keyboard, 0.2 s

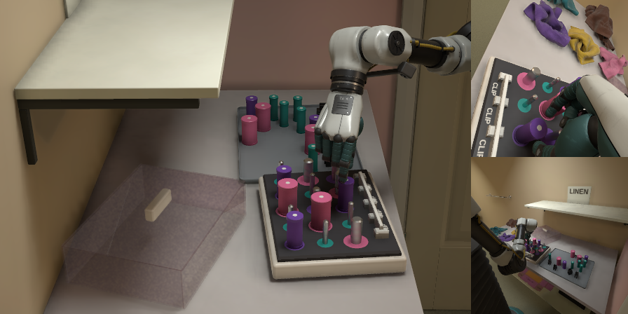R 183 700 1249, 0 100 -1, -32 -1 -95, 21, tips 15 22 124, 16 72 125, 6 43 73, -10 41 64, -22 40 57. Base. Camera 826, -1 47 88, 100 3 0

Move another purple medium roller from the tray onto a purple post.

> a2 r7 w27 q3 ring 0 0 1
